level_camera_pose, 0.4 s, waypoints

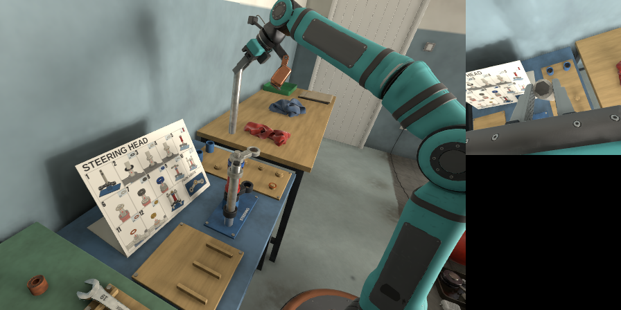R 41 177 871, -54 78 31, 50 0 87, 29. Camera 642, 6 52 85, 99 -11 0
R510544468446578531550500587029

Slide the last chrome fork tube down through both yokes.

R529534430445578529546500589000
